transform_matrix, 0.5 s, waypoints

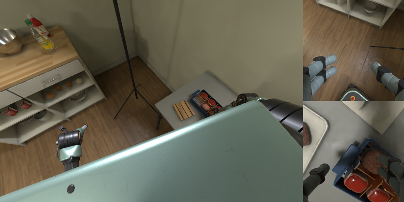R 213 -599 88, 0 3 -100, 58 82 2, 85, tips 0 -52 145, 12 51 147, -12 51 147. L 399 327 169, 41 29 -87, 58 -82 0, 60, tips 0 39 145, 12 -37 147, -12 -38 147. Base. Camera 111 -24 877, 43 -16 -89, -35 -94 0
right matrix: -0.818 0.575 0.003 0.213 0.575 0.818 0.027 -0.599 0.013 0.024 -1.000 0.088; gripper: 0.085; thumb: 0.000 -0.052 0.145; index: 0.012 0.051 0.147; middle: -0.012 0.051 0.147
left matrix: 0.709 0.576 0.407 0.399 0.499 -0.817 0.289 0.327 0.499 -0.002 -0.867 0.169; gripper: 0.060; thumb: 0.000 0.039 0.145; index: 0.012 -0.037 0.147; middle: -0.012 -0.038 0.147
base: 0.000 0.000 0.000

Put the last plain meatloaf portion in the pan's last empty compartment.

right matrix: -0.999 0.038 0.001 0.171 0.038 0.999 0.037 -0.630 0.001 0.037 -0.999 0.079; gripper: 0.086
left matrix: 0.709 0.576 0.407 0.400 0.498 -0.817 0.290 0.327 0.499 -0.003 -0.866 0.169; thumb: 0.000 0.040 0.145; index: 0.012 -0.037 0.146; middle: -0.012 -0.037 0.146
